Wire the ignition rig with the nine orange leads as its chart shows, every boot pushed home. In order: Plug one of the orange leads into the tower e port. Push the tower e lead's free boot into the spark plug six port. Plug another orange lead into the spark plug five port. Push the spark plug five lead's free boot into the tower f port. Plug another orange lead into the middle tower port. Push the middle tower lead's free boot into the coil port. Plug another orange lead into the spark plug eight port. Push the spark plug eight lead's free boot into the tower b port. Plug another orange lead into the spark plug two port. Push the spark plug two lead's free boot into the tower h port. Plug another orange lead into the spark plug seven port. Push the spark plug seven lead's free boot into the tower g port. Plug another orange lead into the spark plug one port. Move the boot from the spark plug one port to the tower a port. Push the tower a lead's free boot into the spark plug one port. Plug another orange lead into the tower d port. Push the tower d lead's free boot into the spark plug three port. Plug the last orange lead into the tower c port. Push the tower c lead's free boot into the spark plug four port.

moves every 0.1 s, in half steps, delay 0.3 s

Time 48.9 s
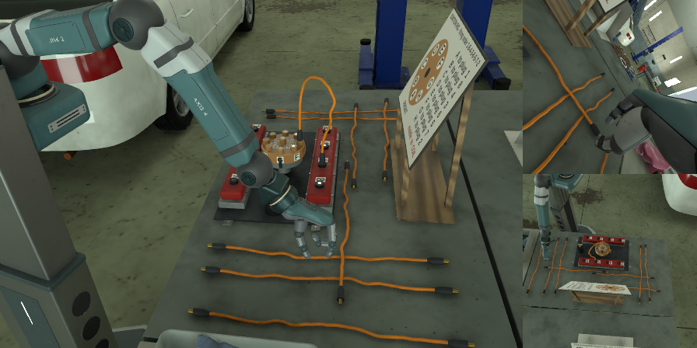C533 R522682440504597475600495494016t515525625i516568626m507543574e441559471

R526530475
R514526488
R505514497
hold
R500500500
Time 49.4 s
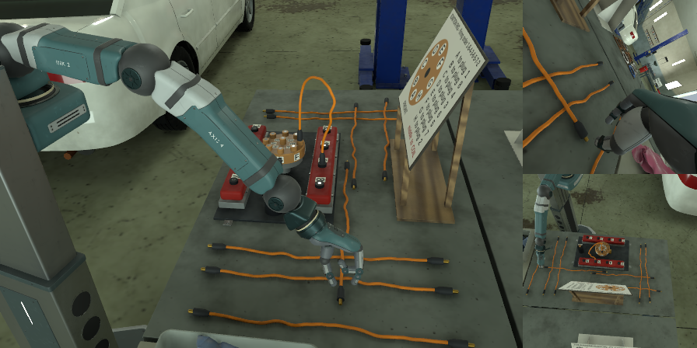C533 R532691428502596471600496496016t515525625i516568626m507543574e441583467

hold
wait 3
R495508509501500501500
R490520518502498504500
R490536520502498504500
R492548517
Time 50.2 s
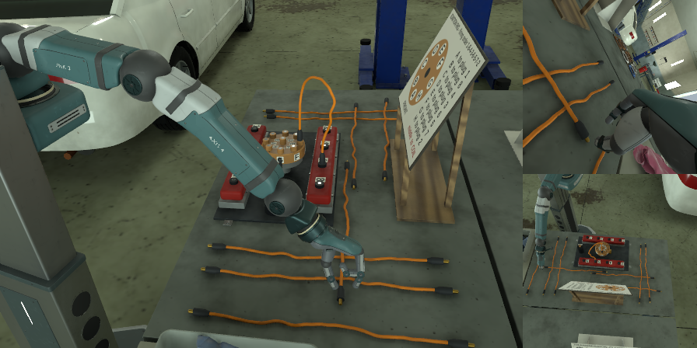C533 R532691428503596471600496496016t515525625i516568626m507543574e441584467

R496544510501500501500
R500532506
R500514503
hold
hold
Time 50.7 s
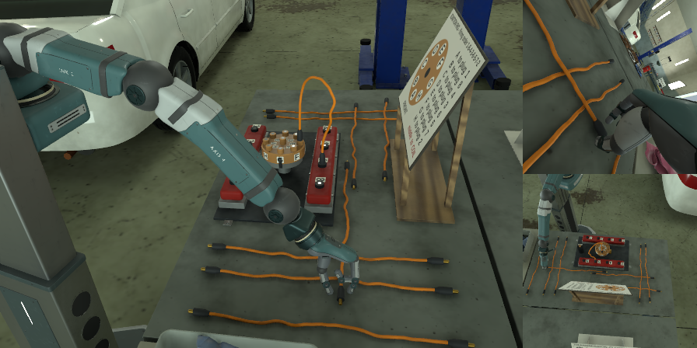C533 R530700432501596472600498497016t515525625i516568626m507543574e440590468

R500500500
Rt500507500i500494500
hold
Ri500493500
Rt499506500i500493500
Rt499505500i500493500
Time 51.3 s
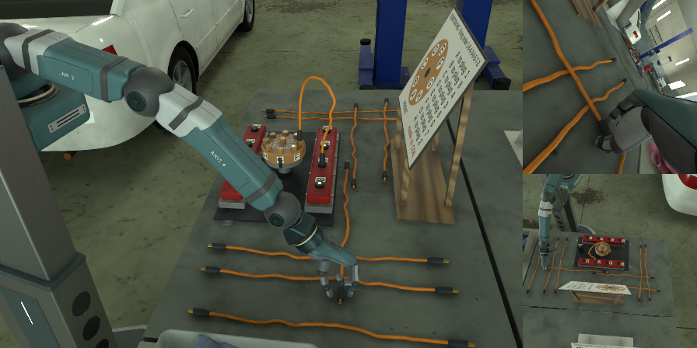C533 R530702432501596472600498497012t515527625i516566626m507543574e440593469

Rt500502499i500497499
Rt502513495i503486494m500500499
Rt503525489i505475488m500500497
Rt504534484i506468483
Rt504533485i506469484m500500497
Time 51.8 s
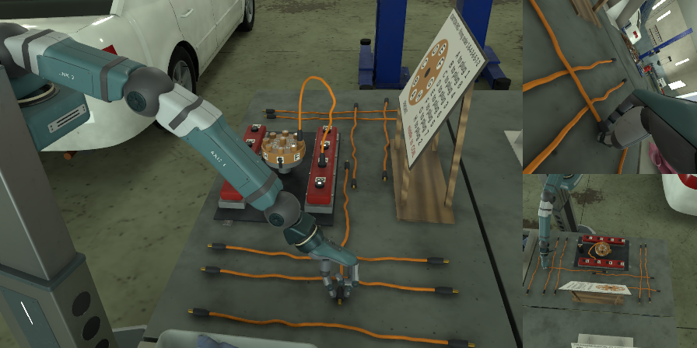C533 R531702432501596472600498497005t515532625i515560626m507543574e440593469

Rm500500497
Rm500500497
Rm500500497
hold
R501502501m500500497
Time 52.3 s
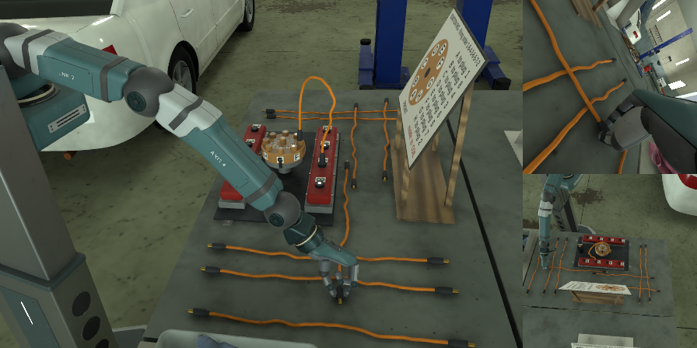C533 R530702432501596472600498497002t515534624i516558625m507544569e440593469

hold
R500502500
R500502500m500500497
hold
hold
Rm500501499
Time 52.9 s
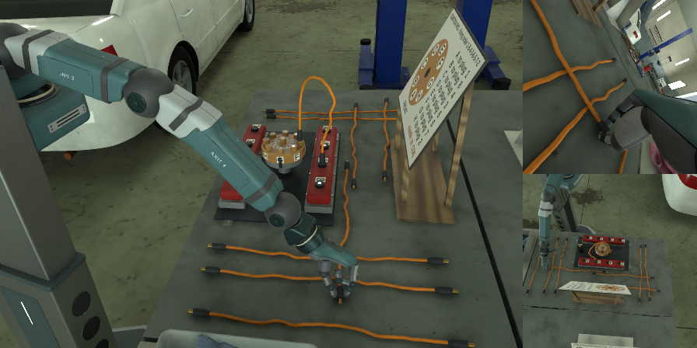C533 R531703432501596472600498497002t515534624i516558625m507544565e440594469

hold
hold
hold
R499490499
R497476495500504497500
R495462479504512490500
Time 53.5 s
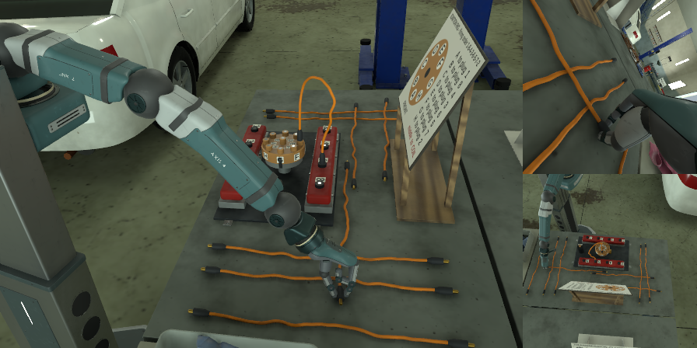C533 R531703432501596472600498497003t515534624i516558625m507545563e440594469

R490454464506522481500
R480448447510532471500
R474446436514538461500
R468440434517542454500
R463432434517542448500
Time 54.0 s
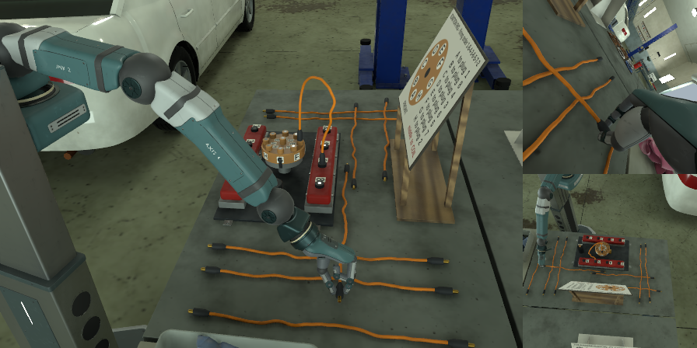C533 R529695427507597475598489486003t515534624i516558625m507545563e440585466

R459420441518538444500
R456410447520536442500t507532485
R458404454518530441500
R458402460518526441500
R459400465517522442500
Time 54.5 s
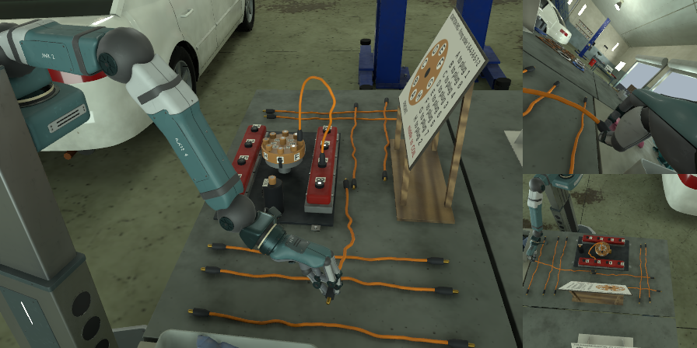C533 R521674411546587482570452447003t513534624i516558625m507545563e435567456

R461400468515518444500
R465410474513512450500
R471422479510508456500
R478438483508506464500
R484454488507504474500
